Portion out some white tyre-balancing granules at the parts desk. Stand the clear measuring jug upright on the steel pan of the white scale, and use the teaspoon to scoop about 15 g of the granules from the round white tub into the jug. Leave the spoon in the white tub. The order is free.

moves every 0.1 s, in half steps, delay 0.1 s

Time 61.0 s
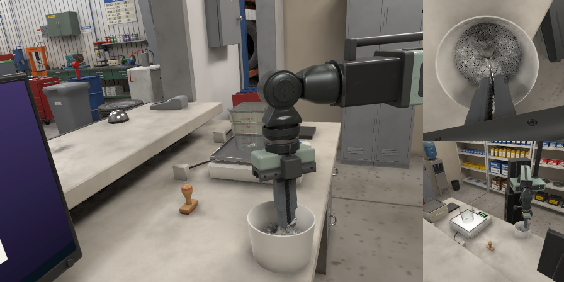C518 R529593389501600496598500521007e553526391

R502490494545500509500
R504478485551500510500
R504466478553500511500
R505454474553498511500
R506444473553500511500
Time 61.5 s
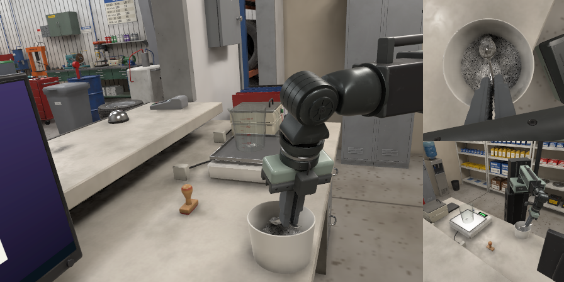C518 R529589386493594533598500521007e558526370

R505438474549500510500
R506438479543500508500
R504444485535500508500
R503454490527500506500
R501472496516500502500
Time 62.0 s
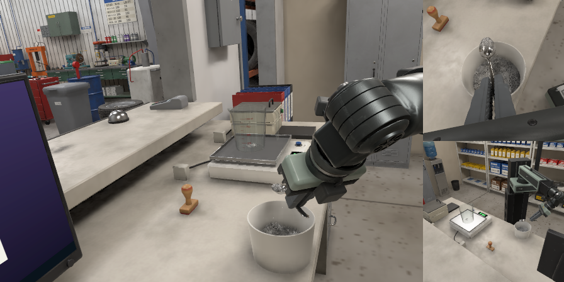C518 R530573380484571569598501521007e563526344

hold
hold
hold
hold
hold
